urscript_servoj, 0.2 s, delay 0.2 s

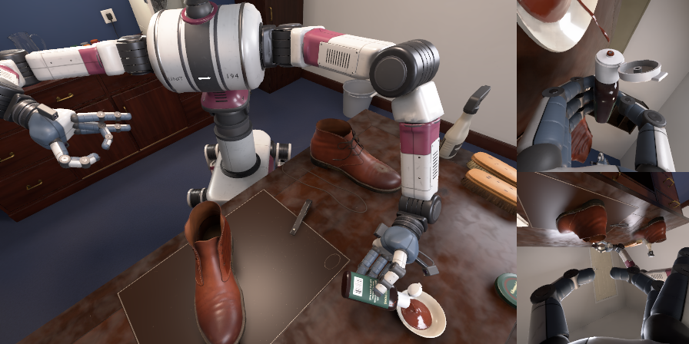R joints 117 75 87 120 -45 -52 -131, 509 -173 287, 14 82 -56, -97 22 7, 20, tips 0 -20 129, 23 103 129, 0 18 130, -23 103 129. L joints 119 42 -3 77 96 -72 43, 693 414 77, 80 -58 -14, 31 21 93, 23, tips 0 23 144, 23 -17 146, 0 -18 146, -23 -17 146. Torso joints 136. Camera 905 250 631, -69 -13 -71, -9 99 -9
servoj([2.0487, 1.3089, 1.5150, 2.0904, -0.7936, -0.9065, -2.2947]) # right
rq_move(215) # right
set_thumb([0.000, -0.020, 0.129]) # right
set_index([0.023, 0.103, 0.129]) # right
set_middle([0.000, 0.018, 0.130]) # right
set_ring([-0.023, 0.103, 0.129]) # right
servoj([2.0685, 0.7272, -0.0527, 1.3424, 1.6810, -1.2632, 0.7515]) # left
rq_move(209) # left
set_thumb([0.000, 0.023, 0.144]) # left
set_index([0.023, -0.017, 0.146]) # left
set_middle([0.000, -0.018, 0.146]) # left
set_ring([-0.023, -0.017, 0.146]) # left
set_torso([0.136])

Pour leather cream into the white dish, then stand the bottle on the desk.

servoj([2.0485, 1.3080, 1.5148, 2.0897, -0.7938, -0.9064, -2.2946]) # right
set_index([0.023, 0.102, 0.129]) # right
servoj([2.0504, 0.7257, -0.0475, 1.3314, 1.6784, -1.2714, 0.6723]) # left
rq_move(239) # left
set_thumb([0.000, -0.012, 0.126]) # left
set_index([0.023, 0.005, 0.136]) # left
set_middle([0.000, 0.003, 0.138]) # left
set_ring([-0.023, 0.002, 0.139]) # left
